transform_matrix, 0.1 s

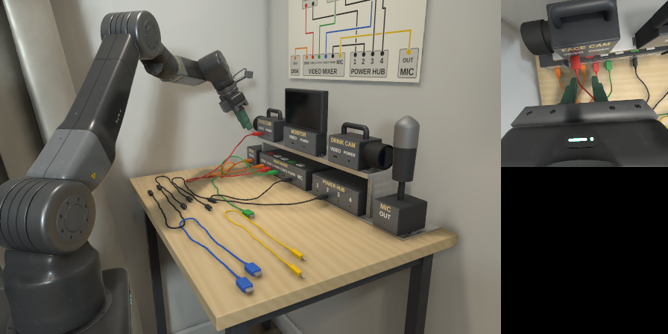R 586 539 179, 46 5 -89, 9 -100 0, 27. Base. Camera 207 -629 375, 30 91 -27, 95 -32 -3
matrix: 0.882 0.093 0.462 0.586 0.081 -0.996 0.045 0.539 0.464 -0.002 -0.886 0.179; gripper: 0.027
base: 0.000 0.000 0.000

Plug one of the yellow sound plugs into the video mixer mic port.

matrix: 0.886 -0.038 0.463 0.573 -0.034 -0.999 -0.016 0.490 0.463 -0.001 -0.886 0.180; gripper: 0.025
